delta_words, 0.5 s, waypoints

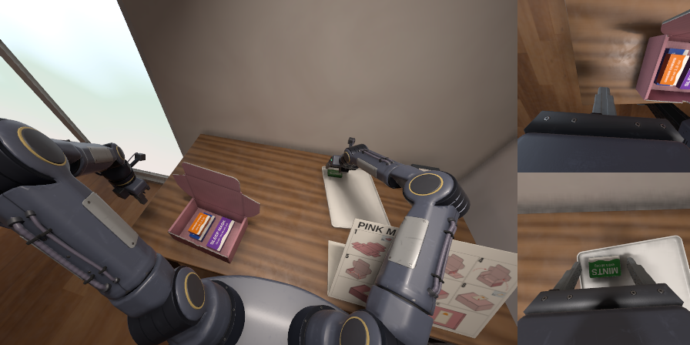R 387 686 624, 8 87 49, 98 0 -18, 85. L -428 594 377, 0 100 0, 93 0 -37, 0. Base. Head 11 49. Camera 741, 0 76 65, 100 0 0

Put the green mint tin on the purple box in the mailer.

R down 32 tipaway 0 L left 1 open 3 B500500500 E499500
